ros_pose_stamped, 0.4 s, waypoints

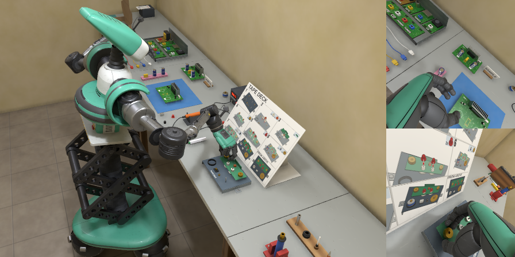R 439 -386 46, -1 1 -100, 42 -91 -1, 27, tips 12 24 124, 24 65 125, 6 66 125, -9 41 58, -22 41 52. L 364 424 199, 33 -72 -61, -53 -67 51, 32, tips 15 -24 124, 24 -70 125, 6 -70 125, -10 -40 66, -21 -39 60. Base. Camera -210 -1427 1096, 34 73 -60, 91 -41 2
right_pose: {position: {x: 0.4390, y: -0.3858, z: 0.0463}, orientation: {x: -0.976, y: -0.217, z: 0.005, w: 0.004}}
right_gripper: {position: 0.0268}
right_thumb: {thumb_x: 0.0124, thumb_y: 0.0239, thumb_z: 0.1240}
right_index: {index_x: 0.0243, index_y: 0.0651, index_z: 0.1247}
right_middle: {middle_x: 0.0062, middle_y: 0.0663, middle_z: 0.1248}
right_ring: {ring_x: -0.0094, ring_y: 0.0406, ring_z: 0.0583}
right_little: {little_x: -0.0218, little_y: 0.0407, little_z: 0.0521}
left_pose: {position: {x: 0.3639, y: 0.4245, z: 0.1992}, orientation: {x: 0.875, y: -0.195, z: 0.267, w: 0.353}}
left_gripper: {position: 0.0318}
left_thumb: {thumb_x: 0.0146, thumb_y: -0.0236, thumb_z: 0.1240}
left_index: {index_x: 0.0238, index_y: -0.0704, index_z: 0.1254}
left_middle: {middle_x: 0.0062, middle_y: -0.0704, middle_z: 0.1254}
left_ring: {ring_x: -0.0099, ring_y: -0.0402, ring_z: 0.0662}
left_little: {little_x: -0.0211, little_y: -0.0393, little_z: 0.0596}
base: {forward: 0.0000, left: 0.0000, turn_left: 0.000}

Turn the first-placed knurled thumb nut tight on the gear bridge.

right_pose: {position: {x: 0.4388, y: -0.3862, z: 0.0444}, orientation: {x: -0.929, y: -0.371, z: 0.003, w: 0.002}}
right_gripper: {position: 0.0285}
right_thumb: {thumb_x: 0.0148, thumb_y: 0.0255, thumb_z: 0.1242}
right_index: {index_x: 0.0233, index_y: 0.0686, index_z: 0.1257}
right_middle: {middle_x: 0.0062, middle_y: 0.0691, middle_z: 0.1254}
right_ring: {ring_x: -0.0094, ring_y: 0.0398, ring_z: 0.0644}
right_little: {little_x: -0.0217, little_y: 0.0392, little_z: 0.0565}
left_pose: {position: {x: 0.3641, y: 0.4245, z: 0.1991}, orientation: {x: 0.875, y: -0.195, z: 0.267, w: 0.353}}
left_gripper: {position: 0.0315}
left_thumb: {thumb_x: 0.0148, thumb_y: -0.0230, thumb_z: 0.1239}
left_index: {index_x: 0.0238, index_y: -0.0707, index_z: 0.1254}
left_middle: {middle_x: 0.0062, middle_y: -0.0696, middle_z: 0.1254}
left_ring: {ring_x: -0.0099, ring_y: -0.0403, ring_z: 0.0656}
left_little: {little_x: -0.0215, little_y: -0.0392, little_z: 0.0591}
base: {forward: -0.0001, left: 0.0001, turn_left: 0.000}
